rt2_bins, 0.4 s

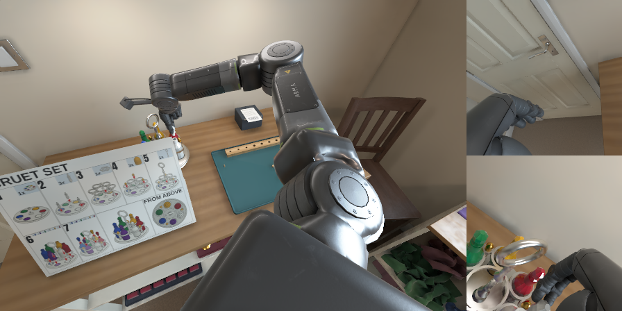R 553 -367 174, -1 0 -100, 83 -56 -1, 13, tips 15 31 124, 24 58 125, 6 62 125, -10 43 56, -22 42 51. L 566 210 459, 0 0 -100, -100 0 0, 96, tips 15 12 123, 21 -106 124, 4 -106 125, -13 -107 122, -28 -104 102. Base. Head -54 46. Camera 53 -66 604, 39 -56 -73, -81 -59 2

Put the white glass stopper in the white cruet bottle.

0 128 129 123 128 128 128 255 128 128 128 128 128 128 128 128 128 128 128 128 128 128 128 128 128 128 128 128 128 0 128 128 128 128 128 128 128 128 128 128 128 128 128 128 128 128 128 128 128 128
